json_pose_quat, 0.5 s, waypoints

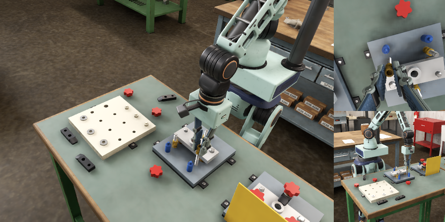R 451 143 969, 0 0 -100, -1 -100 0, 16. Base. Camera 907 434 1543, -55 -53 -65, -73 68 7
{"arm": {"position": [0.451, 0.143, 0.969], "rotation": [0.001, 1.000, -0.004, 0.000], "gripper": 0.016}, "base": [0.000, 0.000, 0.000]}

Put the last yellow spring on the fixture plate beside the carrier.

{"arm": {"position": [0.451, 0.143, 0.961], "gripper": 0.000}}
